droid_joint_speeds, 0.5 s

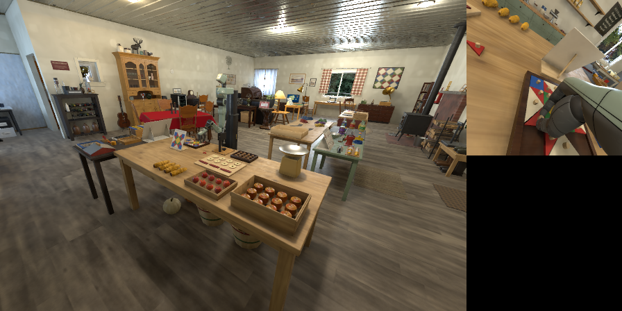R joints -9 -7 133 -18 -93 24, 488 15 47, 1 0 -100, 93 -37 1, 0, tips 19 43 149, 21 70 150, 8 53 81, -14 50 72. Torso joints 598. Base. Camera 2026 1592 756, -76 -53 -38, -58 81 3

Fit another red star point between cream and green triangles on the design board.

[-0.01, 0.01, -0.02, -0.02, -0.01, 0.03, 1.00, 0.000, 0.000, 0.000, 0.000, 0.000, 0.000, 0.000, 0.000, 0.000, 0.000, 0.000, 0.000, 0.000, 0.000, 0.000, 0.000]
